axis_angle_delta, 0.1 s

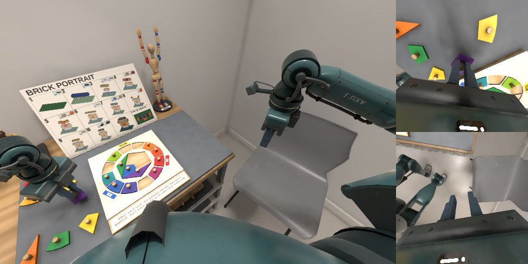R 352 -291 205, 0 0 -100, 71 -70 0, 28. L 396 320 66, -1 0 -100, 95 -32 -1, 11. Base. Camera 108 -19 536, 69 -17 -71, -24 -97 0

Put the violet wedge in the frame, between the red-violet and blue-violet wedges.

right position: 0.0 0.0 0.0
left position: 0.0 -4.4 2.3; rotation: -0.01 0.02 -1.00 22.8; gripper: 0.0
